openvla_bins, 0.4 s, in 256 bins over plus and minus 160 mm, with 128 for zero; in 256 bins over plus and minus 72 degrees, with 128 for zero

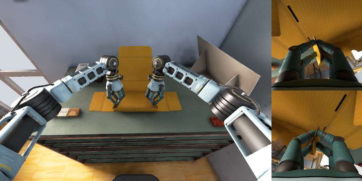R 99 61 613, -9 87 48, 91 -12 39, 0, tips 19 -6 130, 19 7 130, -19 3 129, -19 -10 131. L -103 61 614, 9 87 48, 92 11 -38, 0, tips 19 5 131, 19 -9 131, -19 -5 129, -19 9 131. Base. Head 0 48. Camera 1363, 0 -67 -74

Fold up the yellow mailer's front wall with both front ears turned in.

143 126 133 114 166 144 0 128 128 128 128 129 129 128 126 128 128 128 128 113 126 132 114 91 112 0 128 128 128 128 127 129 128 129 127 128 128 128 128 128 128 128 128
